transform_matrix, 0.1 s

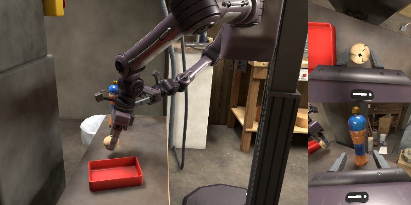R 490 91 821, 62 77 -17, 78 -63 0, 72. L 453 387 775, 28 14 -95, 45 -89 0, 52. Base. Camera 101 1130 1195, 25 -91 -32, -96 -28 3
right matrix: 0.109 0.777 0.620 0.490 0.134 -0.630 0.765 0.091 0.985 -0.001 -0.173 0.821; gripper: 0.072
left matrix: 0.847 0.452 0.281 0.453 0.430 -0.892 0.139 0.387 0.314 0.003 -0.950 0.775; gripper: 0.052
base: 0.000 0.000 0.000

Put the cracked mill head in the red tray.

right matrix: 0.109 0.776 0.621 0.490 0.134 -0.630 0.765 0.091 0.985 -0.001 -0.173 0.821
left matrix: 0.727 0.648 0.228 0.438 0.619 -0.762 0.191 0.416 0.297 0.002 -0.955 0.807; gripper: 0.042
